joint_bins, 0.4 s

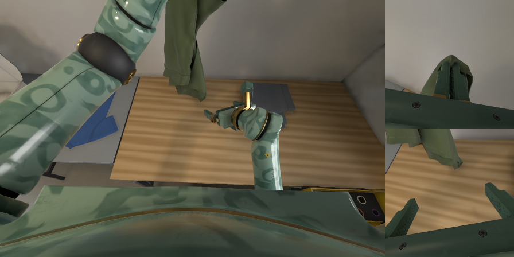R joints -2 -2 -17 132 154 92 147, 430 -98 1023, 72 29 -63, 36 -93 -2, 110. L joints 82 -11 -39 83 29 -128 88, 608 25 1428, 93 24 -27, 25 -97 -1, 4. Torso joints 434. Base. Camera 103 1 1454, 49 1 -87, 2 -100 0

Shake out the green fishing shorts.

127 128 113 121 137 91 144 255 142 118 123 92 113 131 144 0 128 128 128 128
